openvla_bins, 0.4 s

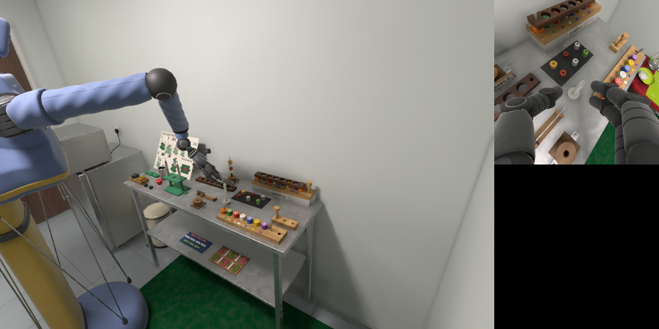R -169 73 1461, 68 70 20, 3 25 -97, 48, tips 0 -36 177, 15 34 178, -15 34 178. Base. Camera 1702, -8 -90 -43

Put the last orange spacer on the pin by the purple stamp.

112 113 185 124 79 102 80 128 128 128 128 128 128 128 128 128 128 128 128
